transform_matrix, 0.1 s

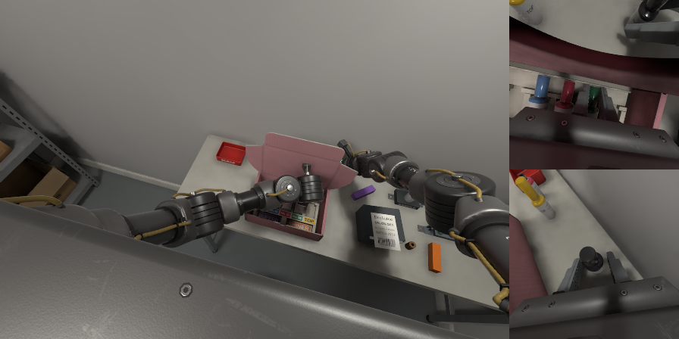R 662 -111 32, 27 61 -74, 91 -41 0, 46. L 525 -56 29, 38 -1 -92, -3 -100 0, 18. Base. Head 15 58. Camera 116 18 794, 52 14 -84, 26 -97 0
right matrix: 0.304 0.913 0.274 0.662 0.675 -0.409 0.615 -0.111 0.673 -0.002 -0.740 0.032; gripper: 0.046
left matrix: 0.924 -0.028 0.382 0.525 -0.026 -1.000 -0.010 -0.056 0.382 0.000 -0.924 0.029; gripper: 0.018
base: 0.000 0.000 0.000
head: 0.261 1.005

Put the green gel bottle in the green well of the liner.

right gripper: 0.006
left matrix: 0.926 -0.026 0.376 0.525 -0.024 -1.000 -0.009 -0.055 0.376 -0.001 -0.927 0.025; gripper: 0.030
head: 0.263 1.004
